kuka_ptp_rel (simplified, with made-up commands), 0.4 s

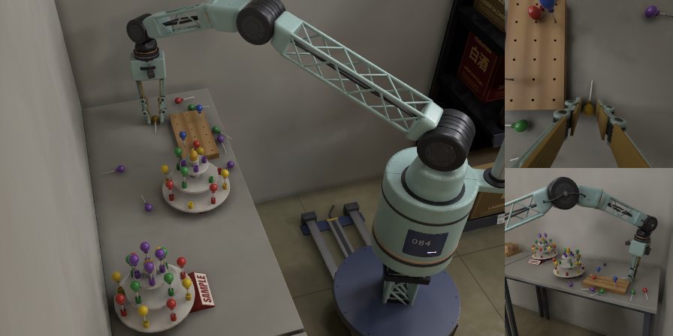R joints 111 65 49 9 72 -128, -286 -970 31, 17 5 -98, 24 -97 0, 34. Torso joints 50. Base. Camera 1372 -430 1397, -72 -7 -69, -11 99 0

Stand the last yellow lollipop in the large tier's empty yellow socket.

PTP_REL {A1 0.01, A2 0.11, A3 0.05, A4 0.03, A5 -0.11, A6 -0.05}
GRIP(0.0)
